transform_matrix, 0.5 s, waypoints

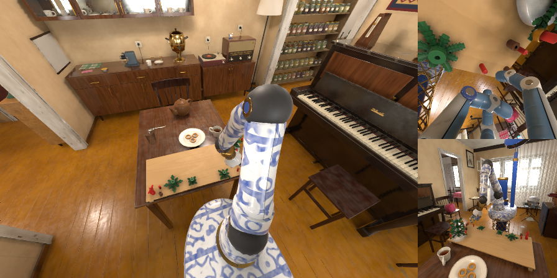R 370 -161 95, -1 -43 -90, -1 -90 43, 36, tips 0 28 102, 21 12 146, -22 12 147. Base. Head -18 47. Camera 16 126 778, 65 -21 -73, -31 -95 0
matrix: 1.000 -0.011 -0.008 0.370 -0.013 -0.904 -0.427 -0.161 -0.002 0.427 -0.904 0.095; gripper: 0.036; thumb: 0.000 0.028 0.102; index: 0.021 0.012 0.146; middle: -0.022 0.012 0.147
base: 0.000 0.000 0.000
head: -0.313 0.820

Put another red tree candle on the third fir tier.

matrix: 1.000 -0.019 -0.010 0.372 -0.021 -0.905 -0.426 -0.162 -0.001 0.426 -0.905 0.056; index: 0.022 0.012 0.147
